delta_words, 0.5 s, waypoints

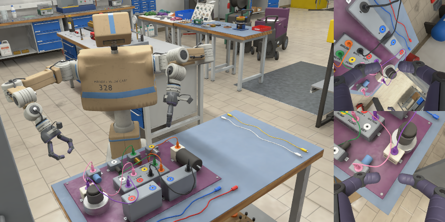R -459 729 1082, 55 79 -26, -37 -5 -93, 27, tips 0 -22 130, 0 21 130. L -21 616 1100, -17 83 -53, -1 -53 -84, 26, tips 0 22 130, 0 -21 131. Base. Camera 906, -2 44 90, 100 4 0

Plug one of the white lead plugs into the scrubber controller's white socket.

R left 43 up 6 away 46 ccw 6 tipright 3 open 1t500500500i500501500 L right 111 down 16 near 2 tipaway 2 ccw 29 tipleft 16 open 1t500500500i500500501 B499501499
